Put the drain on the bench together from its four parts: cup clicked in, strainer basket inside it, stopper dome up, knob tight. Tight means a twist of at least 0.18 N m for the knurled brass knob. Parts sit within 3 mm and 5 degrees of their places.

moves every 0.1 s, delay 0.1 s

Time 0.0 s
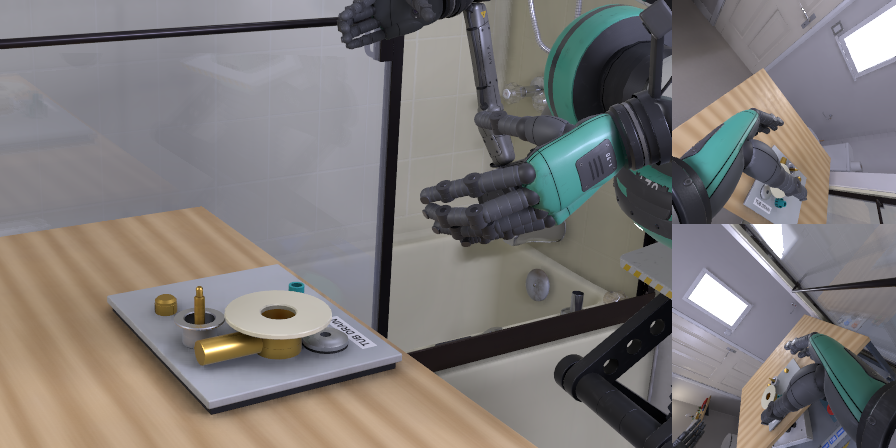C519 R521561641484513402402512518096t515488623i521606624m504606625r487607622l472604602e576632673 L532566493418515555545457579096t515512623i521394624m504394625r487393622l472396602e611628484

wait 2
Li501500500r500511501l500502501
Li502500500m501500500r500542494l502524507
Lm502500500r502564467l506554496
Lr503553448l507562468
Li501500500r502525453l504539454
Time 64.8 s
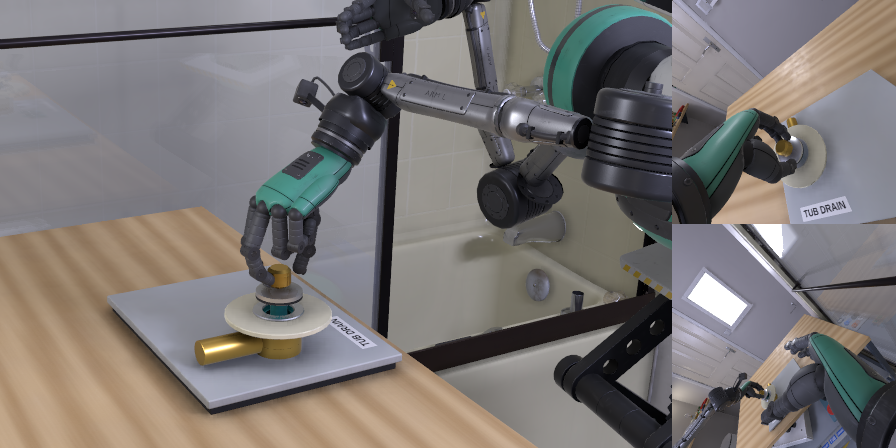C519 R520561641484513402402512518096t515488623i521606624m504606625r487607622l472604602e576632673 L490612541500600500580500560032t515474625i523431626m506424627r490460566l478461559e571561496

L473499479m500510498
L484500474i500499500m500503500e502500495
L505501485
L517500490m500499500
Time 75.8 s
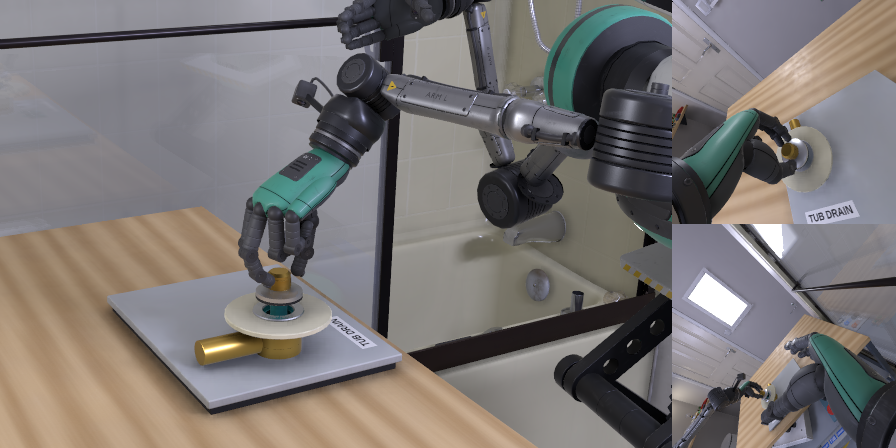C519 R521561641484513402402512518096t515488623i521606624m504606625r487607622l472604602e576633673 L489612537500600500580500559029t514475624i524432626m506432625r490460566l478461559e573561494

L501499500
Lt501497500i500503500m500503500
L501501500t501495500i500506500m500505500
L501502501t500495500m500505500
Lt500495500i500501500m500501500
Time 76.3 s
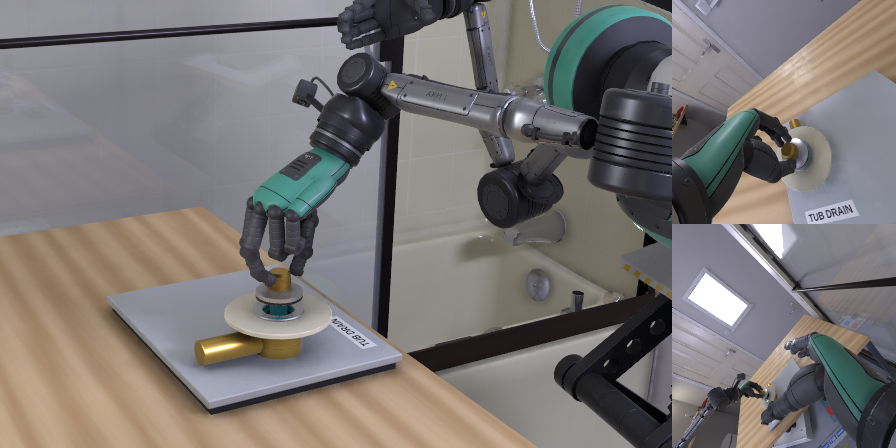C519 R521561641484513402402512518096t515488623i521606624m504606625r487607622l472604602e576632673 L490612537500600500580500559024t515472624i524434626m506434626r490460566l478461559e573561494

Lt500500499i500503499m500501499
Lt501488496i499509497m500507497r500500499l501500499
Lt503477491i498516495m499514494r500500497l501500497
Lt504469486i497519493m499518492
Lt504470487r500500497
Lm500516493r500500497l501500498
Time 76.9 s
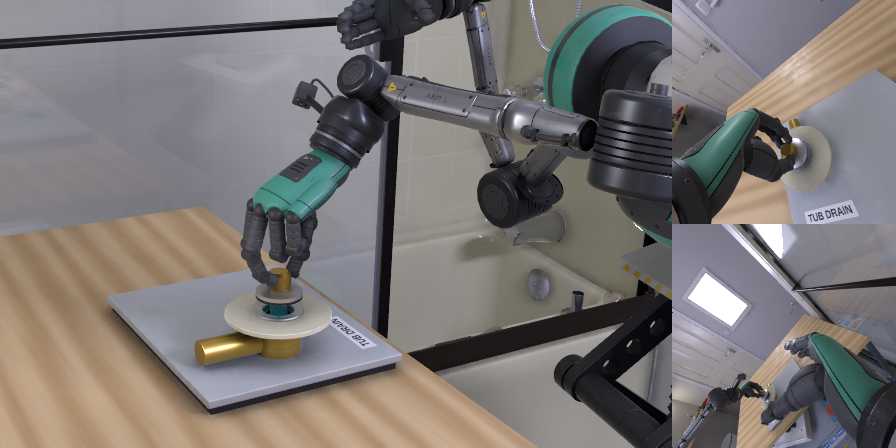C519 R521561641484513402402512518096t515488623i521606624m504606625r487607622l472604602e576633673 L490612538500600500580500559017t515468623i524436625m505436625r490460563l479461557e573561494

L501500500500504500500l501499498
L501500500500511500500r500500497l500499498
L501500500500517500500r500500497l500500498
L501500501500520500500
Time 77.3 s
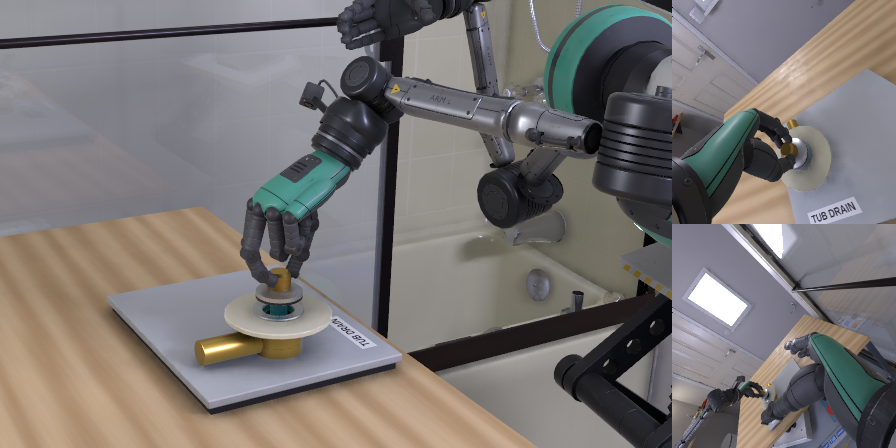C519 R521561641484513402402512518096t515488623i521606624m504606625r487607622l472604602e576632673 L490612537500600500587500549017t517468623i524436625m506436625r490460560l479460554e575562491

L500500501500521500500t501471487r500499497l500499498
L500500501500521500500e509501487
L501500501500520500500
L501500501500520500500r499499499l500499499
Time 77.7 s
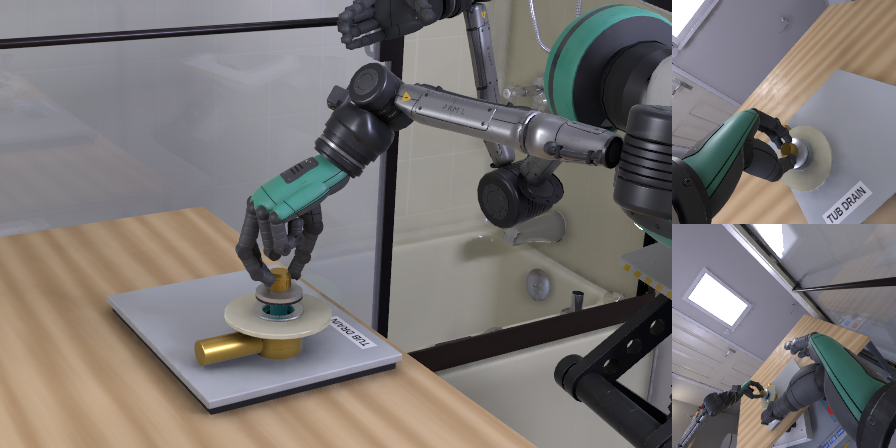C519 R521561641484513402402512518096t515488623i521606624m504606625r487607622l472604602e576632673 L490612537500600500597500525017t518468623i524436625m506437625r490459557l479459552e577563486

L500500501501520500500
L500500502501520500500
L500500502500520500500t499471488i497518494r500499499
L500500502500521500500
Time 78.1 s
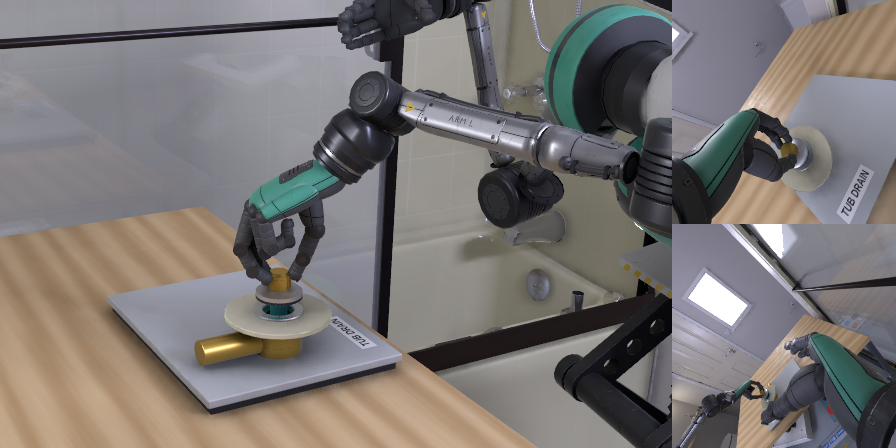C519 R521561641484513402402512518096t515488623i521606624m504606625r487607622l472604602e576632673 L490612537499600500600501499016t518468623i524436625m505437625r490458557l478458551e580565482

L500500502500518500500t497471487m500514494r500499499
L501500502501513500500
L501500502501509500500
L501500502500508500500
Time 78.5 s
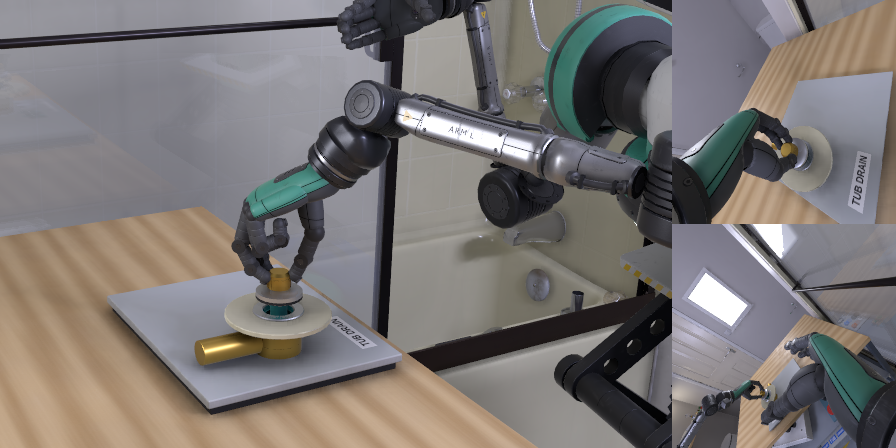C519 R521561641484513402402512518096t515488623i521606624m504606625r487607622l472604602e576632673 L490612537499600500597501477016t519468624i524436626m505438625r490457556l478458551e581567480

L501500503500507500500e500499500
L500500503500507499500t495471487
L500500503500507499500
L501500503500508500500
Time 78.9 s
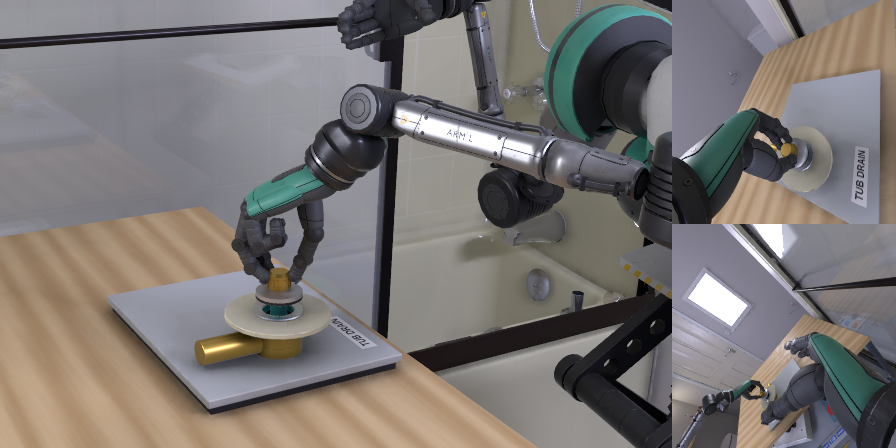C519 R521561641484513402402512518096t515488623i521606624m504606625r487607622l472604602e576632673 L490612537500600500595500469016t519468624i524436626m505438625r490457556l478458551e582568480

L500500501500498500500
hold
Lt494471487
hold
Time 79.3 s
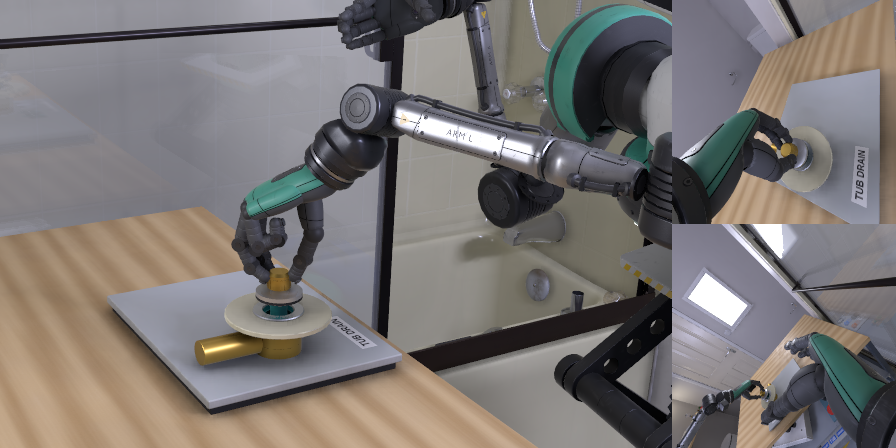C519 R521561641484513402402512518096t515488623i521606624m504606625r487607622l472604602e576632673 L490612537499600499595500470016t518468624i524436625m505438625r490457556l478458551e582568480

hold
L500500502500501500500t496482494i498511497m501508497
L500501503500502500500t499497499i500502499m500502499
Lt500501500i500499500m500499500
L500501502500503499500t500501500i500498500m500498500
Lt500501500i500497500m500498500
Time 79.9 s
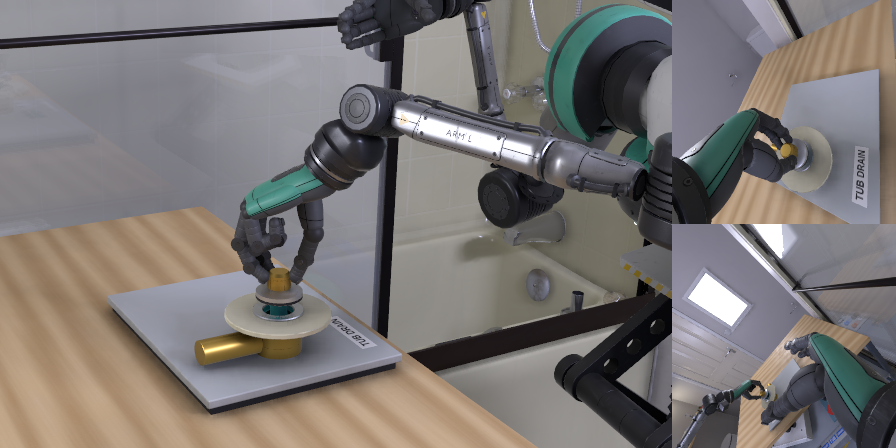C519 R521561641484513402402512518096t515488623i521606624m504606625r487607622l472604602e576632673 L489612537499600500595501468020t518470624i524436625m504436625r490457556l478458551e581568480

L501500501500502500500t500501500i500497500m500498500
Lt499505500i500495500m500495500r500501502l500501502
L500499499t498505500m501494500r500501504l501503503
Lm502496500r500503505l500502505
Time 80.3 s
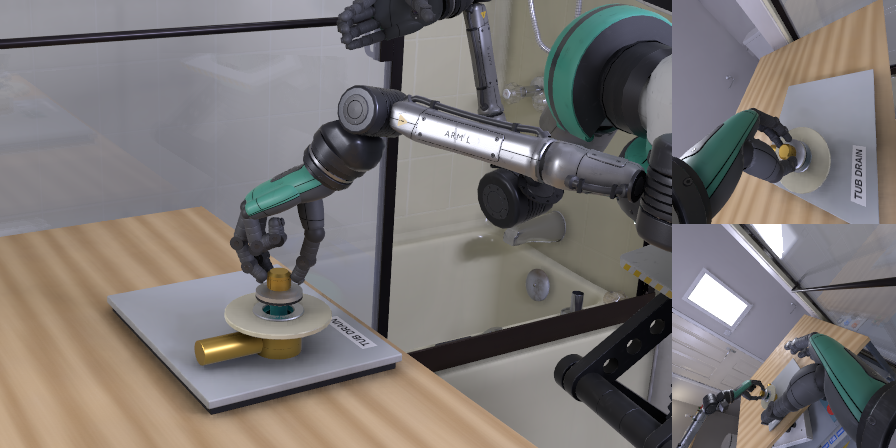C519 R521561641484513402402512518096t515488623i521606624m504606625r487607622l472604602e576632673 L490612538500600500594500466027t517473624i524431625m504432625r490458557l478459552e581568480

Li499500500m502499500r500501506l500501503
Lm501501500l500500502
Lt499496500i500506500m500505500r500500505l501500504
hold
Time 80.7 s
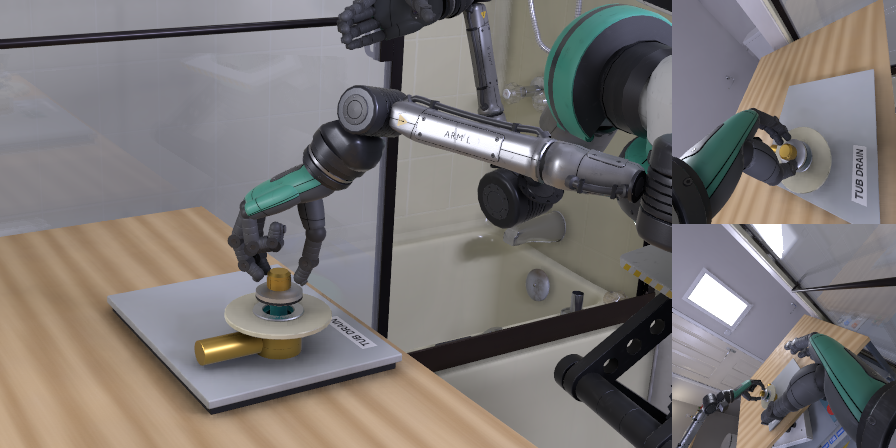C519 R521561641484513402402512518096t515488623i521606624m504606625r487607622l472604602e576632673 L490612538500600500594500466031t516476624i523430626m506430625r490460563l478461556e581568480

L501500500501500499500i500506500m500505500
Lt500497500i500506500m500505500
Lt500497500i500506500m500501500
Li500501500m500500499
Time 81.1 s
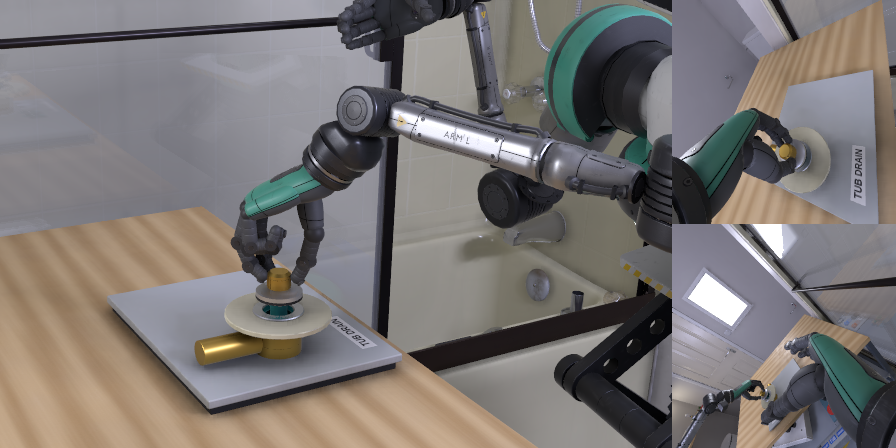C519 R521561641484513402402512518096t515488623i521606624m504606625r487607622l472604602e576632673 L490612538500600500594500466021t515472624i524437626m506434626r490460566l479461559e581568480

Lt500496499i499504498m500504498
Lt501484495i498509496m500510496r500500497l500500498
L500500499t502478492i498514495m499514495
Lt502476491i498514495m499514495r500500497l501500497
Lt502478492i498512496r500500497l501499497
L500499499500501501500t502477492i497512496r500500497
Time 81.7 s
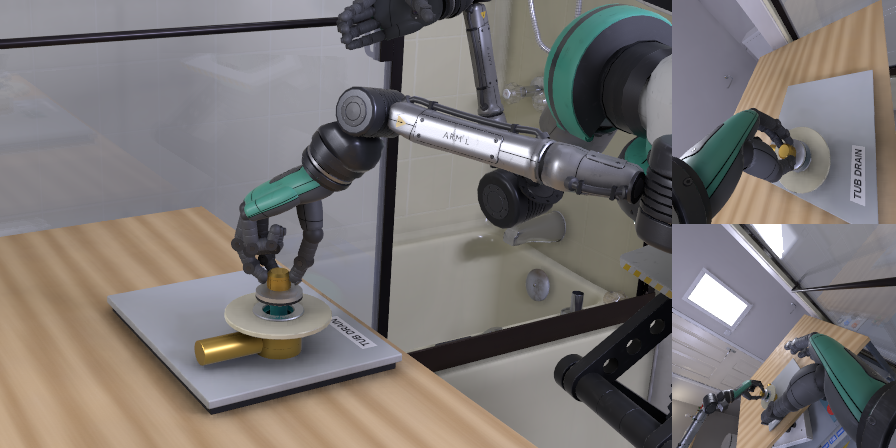C519 R521561641484513402402512518096t515488623i521606624m504606625r487607622l472604602e576632673 L490613538501600500594500466016t516469623i525440625m506436625r490460563l479461557e581569480

L500499499500503500500t502474489i497514495m500515493r500500497l500500498
L500499499500506500500t502471487i496515494m500516493r500500497l500500498
L500499499500511500500l500500498
L500499499500515501500t501471488r500499497l500499498
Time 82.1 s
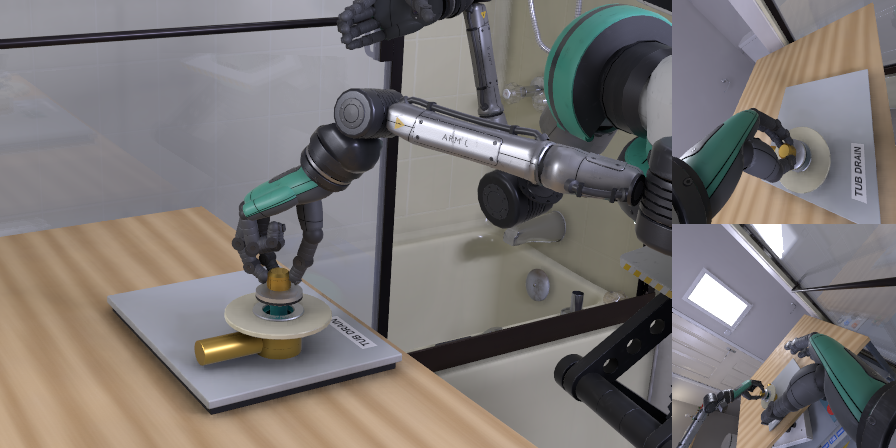C519 R521561641484513402402512518096t515488623i521606624m504606625r487607622l472604602e576632673 L490613538500600500591500458016t517468623i523440625m506436625r490460559l479460554e581570480

L500499499500517500500i498516494l500499498
L500499500500518500500
L500499500500519500500
L501499500500519500500t496472488r499499499l500499499
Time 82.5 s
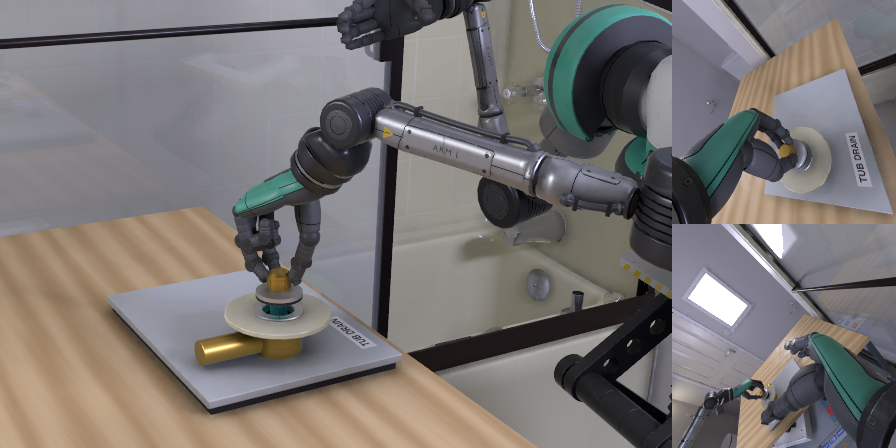C519 R521561641484513402402512518096t515488623i521606624m504606625r487607622l472604602e576632673 L489613537500600500578500438015t521468623i525439625m506437625r490459557l478459552e580573481

L501500501501518500500e495504506
L501500501501517500500t494472488
L500499500500513500500r500498499
L500499500500509500500
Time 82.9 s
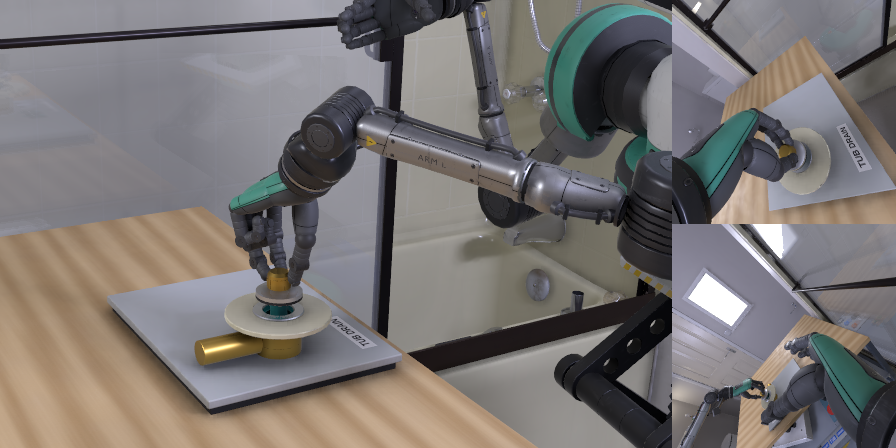C519 R521561641484513402402512518096t515488623i521606624m504606625r487607622l472604602e576632673 L490613538500600500562500422013t521468623i525441625m506437625r490458556l478458551e578574483

L500499500500506500500t492472488i497513495
L500499500500506500500
L500499500500506500500
L500500500500505500500t490472488
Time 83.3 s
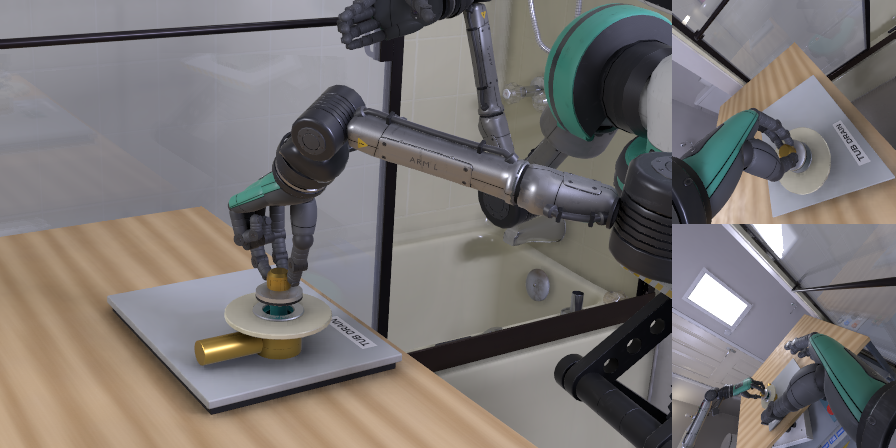C519 R521561641484513402402512518096t515488623i521606624m504606625r487607622l472604602e576632673 L490613538500600500557500418013t521467623i525441625m505437625r490457556l478458551e577575484

hold
L500499499500502500500
L498499498t491473487i498508496m500515493
hold
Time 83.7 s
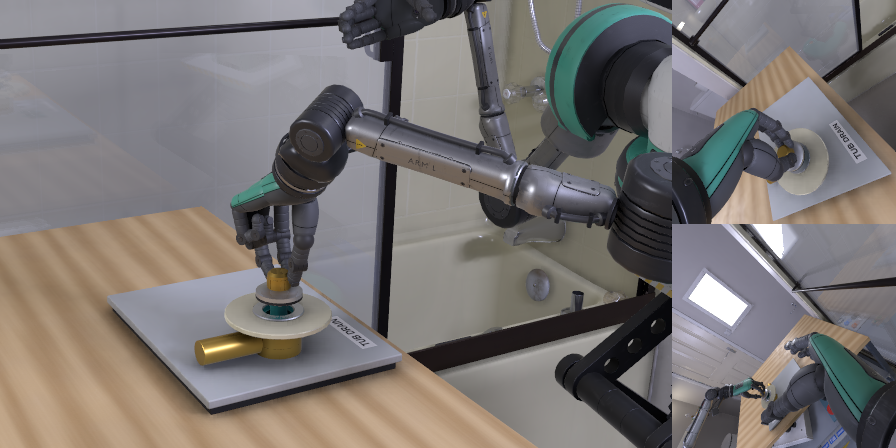C519 R521561641484513402402512518096t515488623i521606624m504606625r487607622l472604602e576632673 L491613538501600500553500415011t519466623i524445624m506436625r490457556l478458551e577575485

hold
L499500500500500500500
Lt490474488i498507497m499516492
hold
Li498504499m499517492
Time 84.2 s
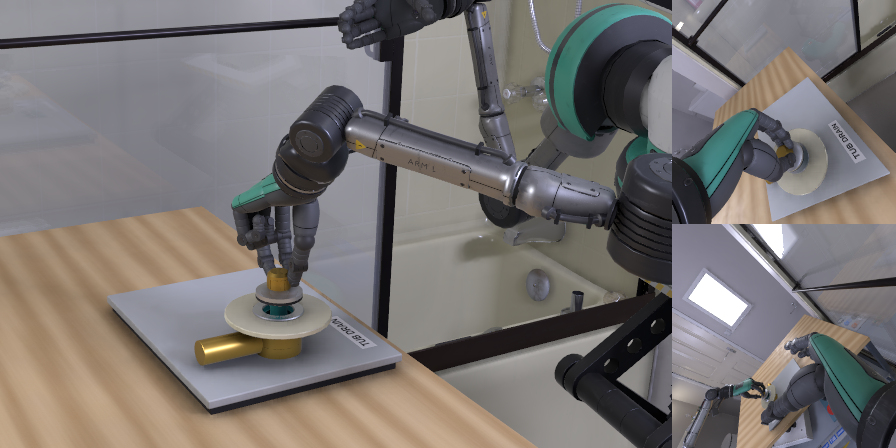C519 R521561641484513402402512518096t515488623i521606624m504606625r487607622l472604602e576632673 L491613538501600500553500415010t518466623i524446623m507436625r490457556l478458551e577576485

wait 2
L495499498500500501500t496487495i500502499m500509496
L494498497500501501500t501500500i501500500m500501500
Lt500501500i501499500m500499500
L495499497500501501500t499501500i500499500m500498500
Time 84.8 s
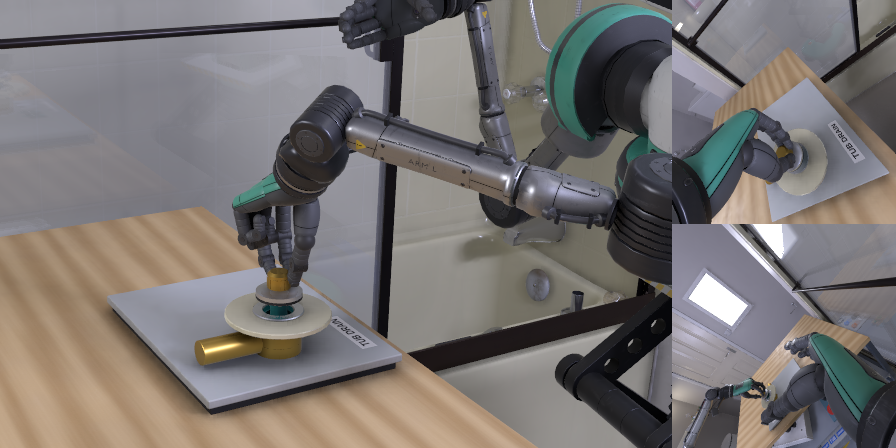C519 R521561641484513402402512518096t515488623i521606624m504606625r487607622l472604602e576632673 L491613538501600500552500415011t518467623i523446623m507435625r490457556l478458551e577576485

L497499498500501501500t497501499i499499499m500498499
L498499498500502501500t497501499i499498499m500497500
L498499498500501500500t496505500i500490500m500495500r500502504l501502502
Lt495506501i500487501m500497500l501502503
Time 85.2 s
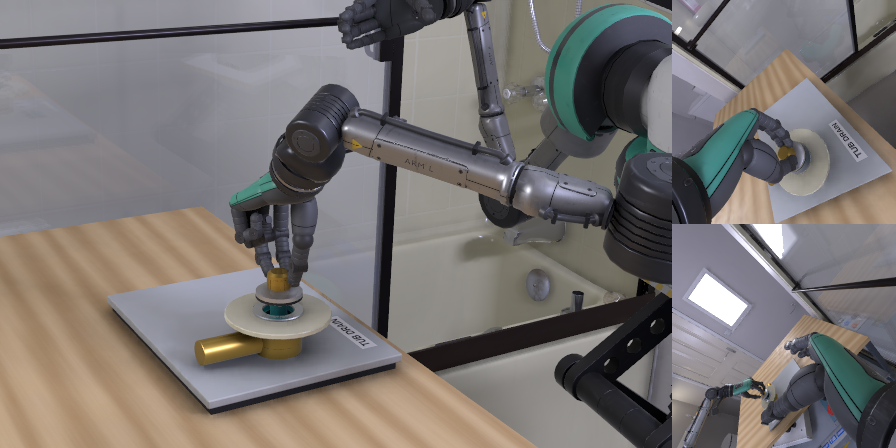C519 R521561641484513402402512518096t515488623i521606624m504606625r487607622l472604602e576632673 L490612538500600500550500413019t519471623i523442623m507432625r490457556l478458551e576576486

Lt495507502i500486502r500502507l501502506
L500500500t498503501i500493501
Li500499501
Lt501498500i500502500r500500502l500500502
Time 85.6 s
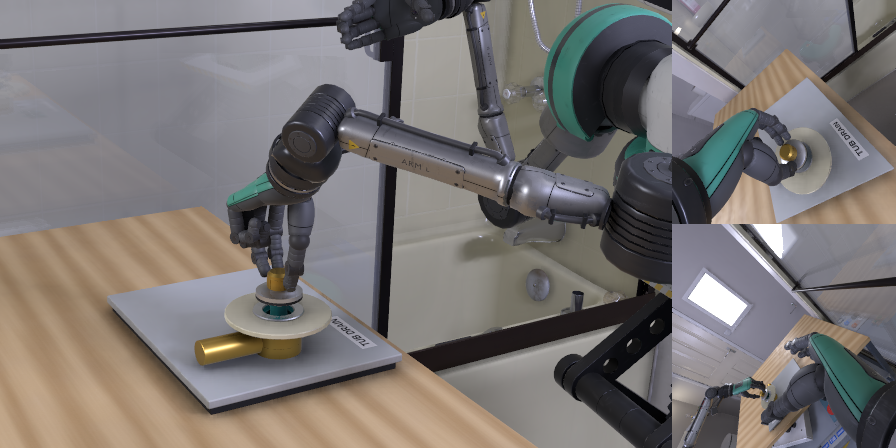C519 R521561641484513402402512518096t515488623i521606624m504606625r487607622l472604602e576632673 L490612538500600500550500413033t514477624i524428625m507430625r490459563l479461557e576576486

Lt501499500r500500502l500500502
Li500501500r500500502
L501500501
Ll500500501
hold
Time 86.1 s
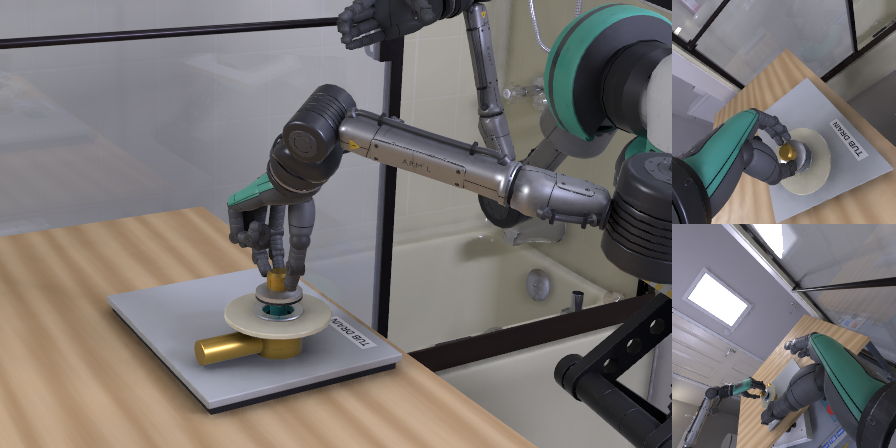C519 R521561641484513402402512518096t515488623i521606624m504606625r487607622l472604602e576632673 L490612538500600500550500413032t515476624i524430625m507430625r490459565l479461559e576576486

hold
L500500499500482500500
L500500499499463500500
L501499500499454501500e515481482
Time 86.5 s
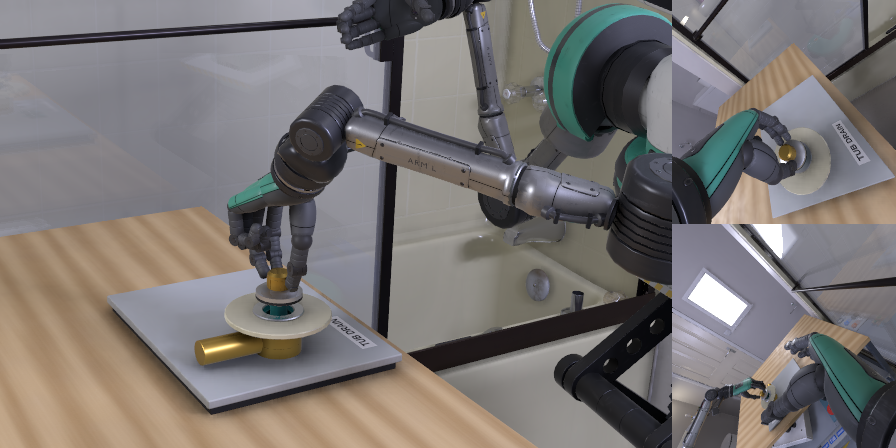C519 R520561641484513402402512518096t515488623i521606624m504606625r487607622l472604602e576632673 L490613538501600500563499422031t515476624i524430625m507430625r490459565l478461560e577575485

L501498501500453501500
L500499501501453500500
L499499501501456500500
L499499501500471500500
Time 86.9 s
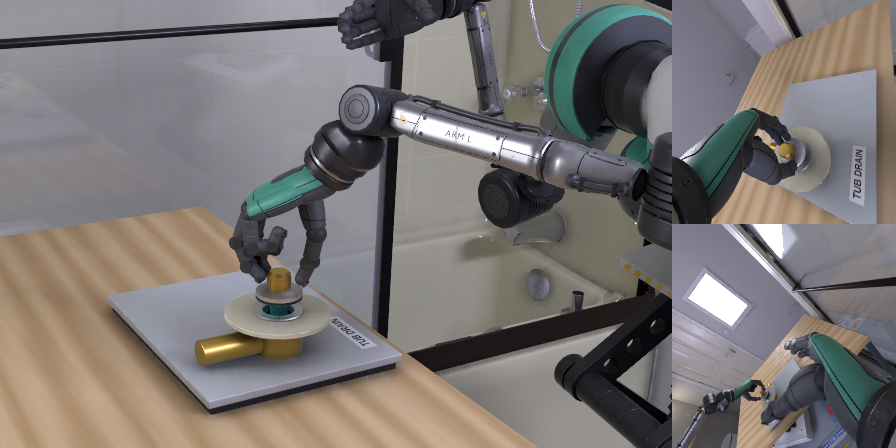C519 R521561641484513402402512518096t515488623i521606624m504606625r487607622l472604602e576632673 L490613538501600500598499483031t515476624i524430625m507430625r490459565l478461560e581567481

L500499500500487501500
hold
L501500500500500500500
L500500500
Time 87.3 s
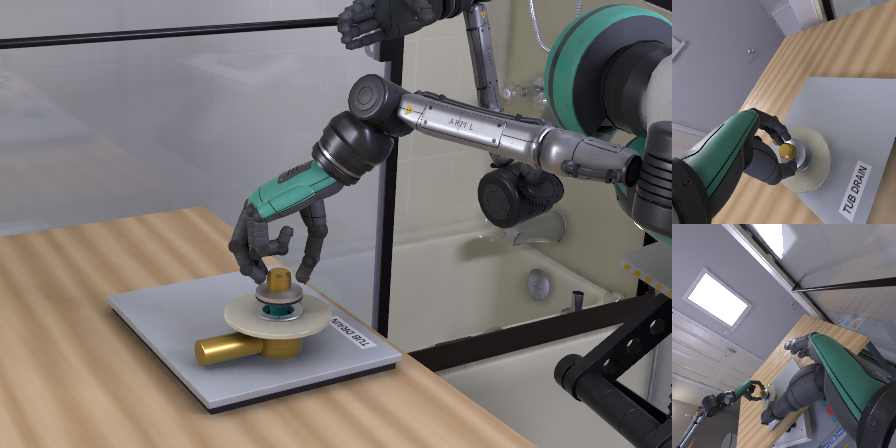C519 R521561641484513402402512518096t515488623i521606624m504606625r487607622l472604602e576632673 L490613538500600500600500494031t515476624i524430625m507430625r490459565l478461560e580566482

Lt500495500i500504500m500505500
hold
L500500500i500505500m500505500
Lt500496500i500505500m499500500
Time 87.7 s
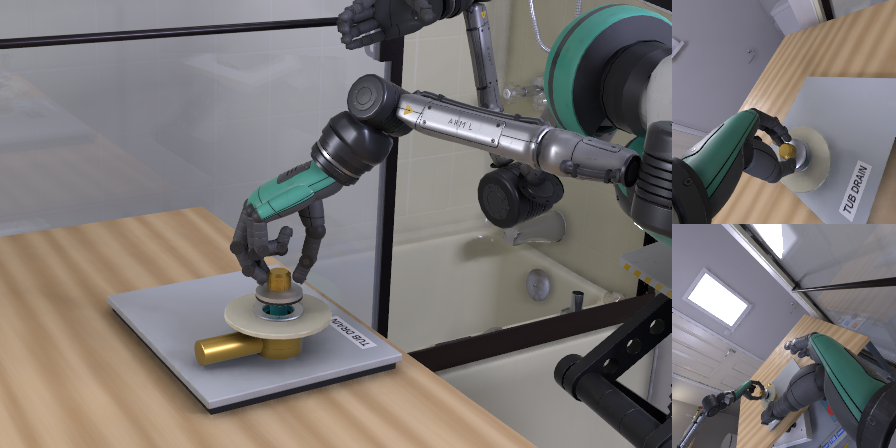C519 R521561641484513402402512518096t515488623i521606624m504606625r487607622l472604602e576632673 L490613538500600500600500494023t515472624i524434625m507433625r490459565l478461560e580566482

Lt500496500i500505500m500499500
Lt500499500i500502500m500499500
Lt501489497i499505498m500507498r500500499l501500499
Lt503477491i498511496m499513495r500500497l501500497
Lt504468486i498516494m499517493
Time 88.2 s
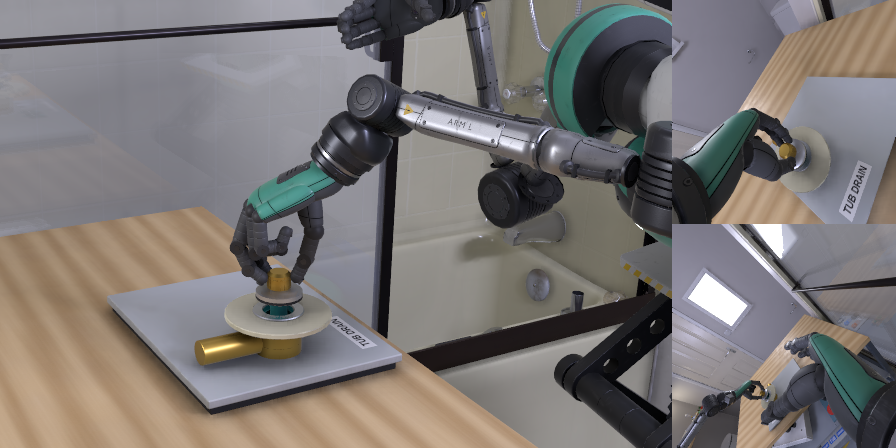C519 R521561641484513402402512518096t515488623i521606624m504606625r487607622l472604602e576632673 L490613538500600500600500494020t515470624i524436626m506433625r490459565l478461559e580566482

Lt503473489i498513495m499514494r500500497
L500499500500501500500t502479493i498511497m500512496r500500497l501500498
L500499500500502500500l501499498
L500499499500503500500r500500497l501499498
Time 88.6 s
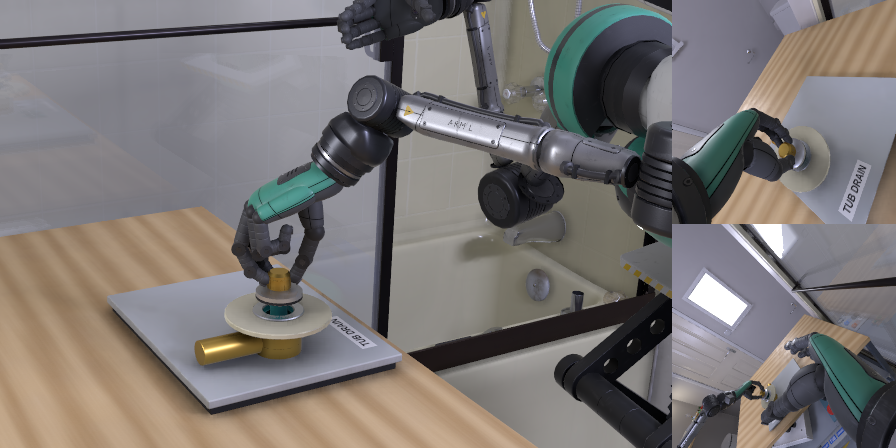C519 R521561641484513402402512518096t515488623i521606624m504606625r487607622l472604602e576632673 L490613538500600500600500493017t515468624i524438625m506435625r490459561l479461556e580566482

L500499499500505500500t502478492l500500498e501498499
L500499500500510500500r500499497l500500498e502499498
L500499500500515500500
L500499500500518500500r500499498l500499498
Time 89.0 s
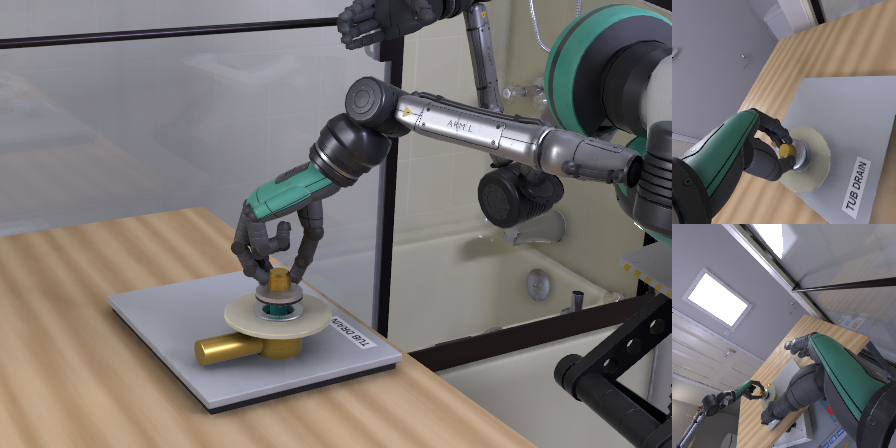C519 R521561641484513402402512518096t515488623i521606624m504606625r487607622l472604602e576632673 L490613538500600500599500485017t516469624i524438625m506436625r490459559l479460554e581566481

L500500500500518500500t500475490i498513495m500512495r499499498
L501500501500518500500t499472488i498514494m500513494
L501500501500518500500t498469486i498516494m500514494r500499499l500499499
L501499501500518500500r500499499
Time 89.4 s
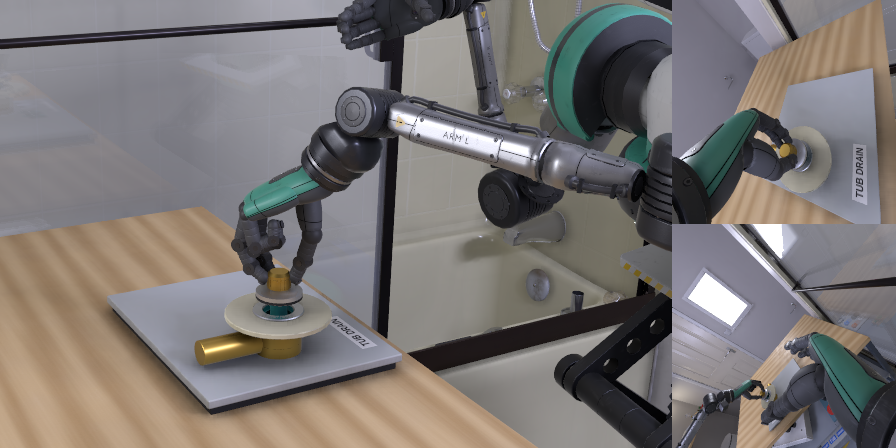C519 R521561641484513402402512518096t515488623i521606624m504606625r487607622l472604602e576632673 L490613538500600500591499459015t519468624i524438625m506436625r490458556l479459552e581569480

L500499500501517500500t496470487
L500499500501517500500t495471487m500515493
L500499501500516500500
L500499501500511500500t492471487
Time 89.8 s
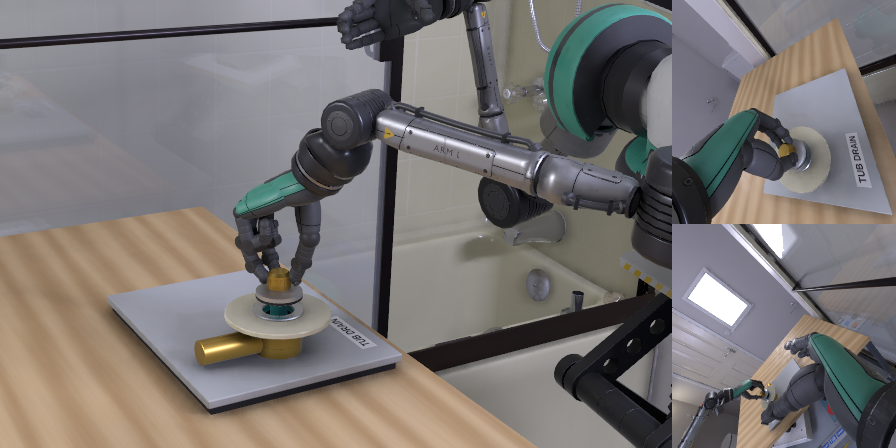C519 R521561641484513402402512518096t515488623i521606624m504606625r487607622l472604602e576632673 L490613538500600500579500439014t522467623i524439625m506437625r490457556l478458551e580573481

L500498500
Lt491472487i497511496
hold
hold
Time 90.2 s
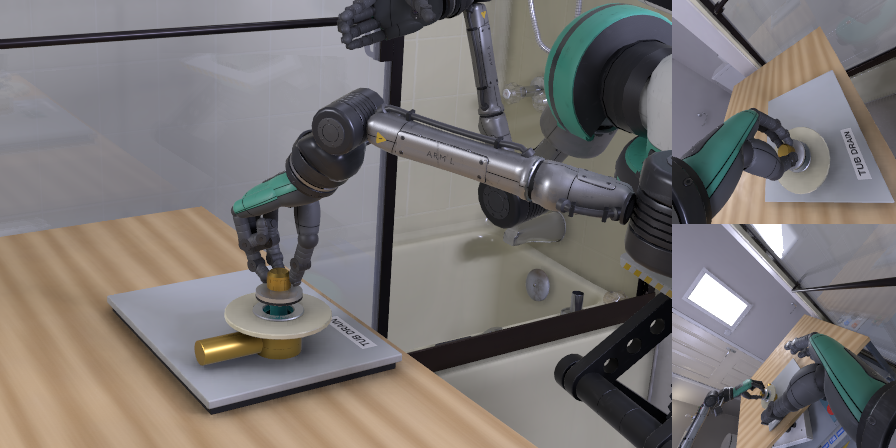C519 R521561641484513402402512518096t515488623i521606624m504606625r487607622l472604602e576632673 L490613538501600500575500434013t521466623i523441625m505437625r490457556l478458551e580573481

Lt494485495i499506498m500508497
L499498499499501501500t501500500i501500500m500501500
L499498499499502500500t500501500m500499500
L499499499500502500500t500501500i500499500m500499500
L500499499500502500500t499502499i500498499m500498499
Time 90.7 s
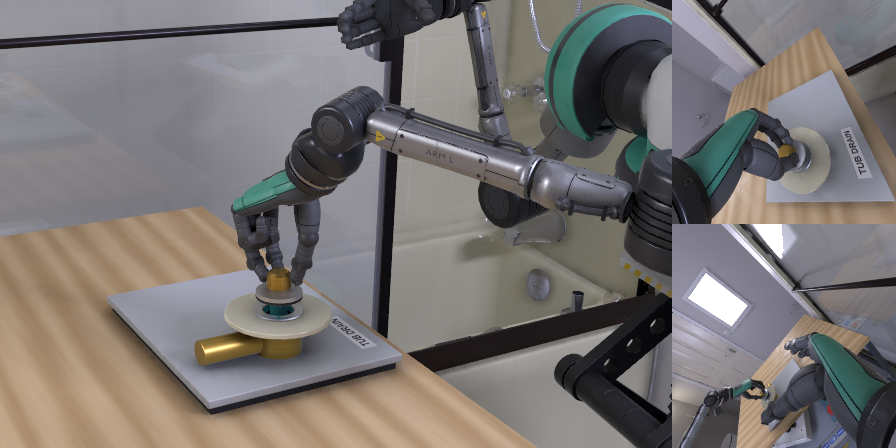C519 R521561641484513402402512518096t515488623i521606624m504606625r487607622l472604602e576632673 L490613538501600499574499432016t522468624i524439625m505435626r490457556l478458551e580573482

Lt499502500i500497500m500497500
L500499499500501500500t496507500i500492500m500495500r500500503l500501503
Lt493508501i499492501m501496500r500501504
Lt494505501m501498500r500502507l501502506
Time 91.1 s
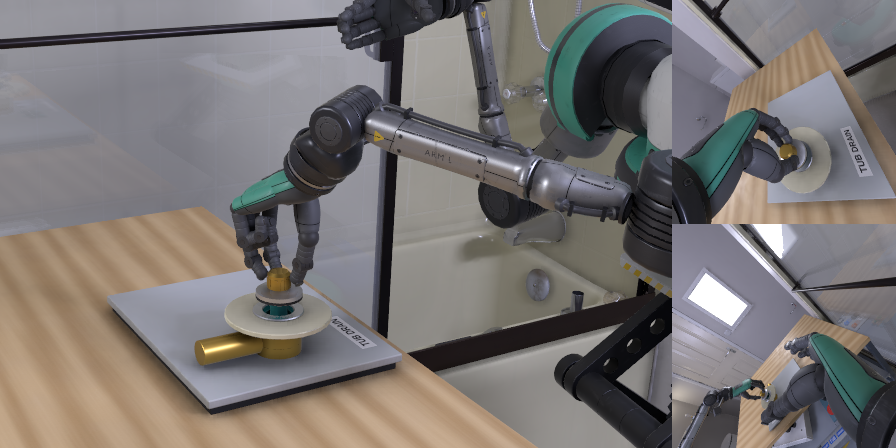C519 R521561641484513402402512518096t515488623i521606624m504606625r487607622l472604602e576632673 L490612538500600500573500431025t520473624i524434625m505431625r490458557l478459552e580573482

Li500498501
Lr500500504l500500503
L501500501500490500500i500501500r500500502l500500502e504492496
L500500500500471500500r500500502l500500502
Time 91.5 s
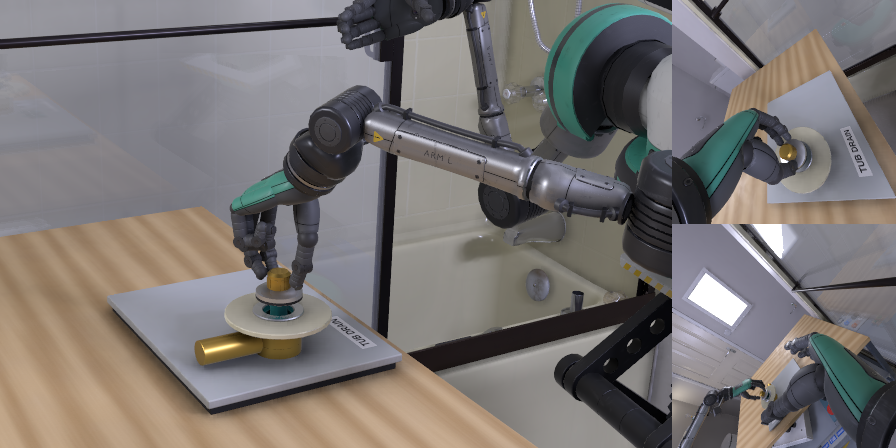C519 R521561641484513402402512518096t515488623i521606624m504606625r487607622l472604602e576632673 L490612538500600500573500432032t516476625i524430626m506430625r490459563l478460557e580573482

L500499500500456500500
L501499501500451501500r500500502
L500498501500460501500r500501501
L499499500500478501500
